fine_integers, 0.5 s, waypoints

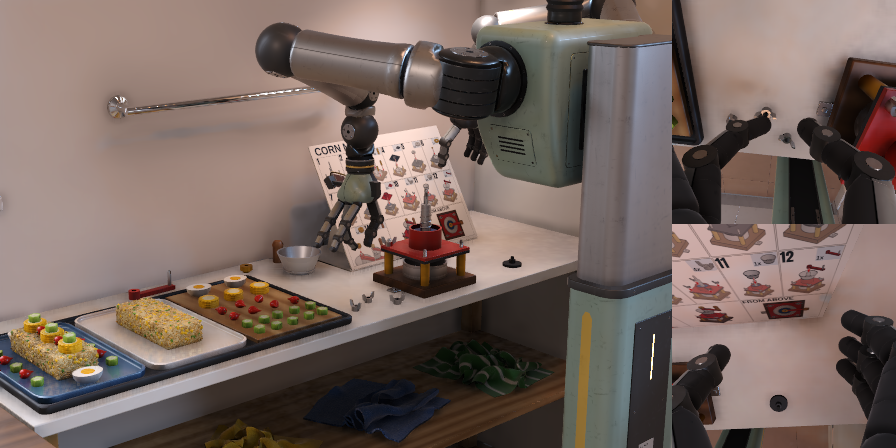R 577 -297 216, 25 0 -97, 0 -100 0, 91, tips 0 -55 145, 23 54 147, 0 54 147, -23 54 147. L 451 132 115, -4 2 -100, 4 -100 -2, 21, tips 0 21 144, 23 -99 132, 0 -18 146, -23 -98 133. Base. Camera -1203 1620 748, 73 -63 -26, -65 -76 0
57690,-29705,21571,-31163,-21,-3916,9149,0,-5536,14488,2303,5378,14661,0,5382,14670,-2303,5360,14682,45078,13178,11544,-31194,-636,621,2130,0,2055,14439,2303,-9926,13214,0,-1845,14610,-2303,-9778,13305,0,0,0

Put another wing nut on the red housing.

57662,-29726,21509,-31163,-10,-3925,9196,0,-5486,14489,2303,5413,14658,0,5488,14657,-2303,5397,14679,36700,21043,8195,-29401,777,-145,2302,0,2115,14456,2303,-10355,12806,0,-1981,14631,-2303,-10273,12934,-3,3,4
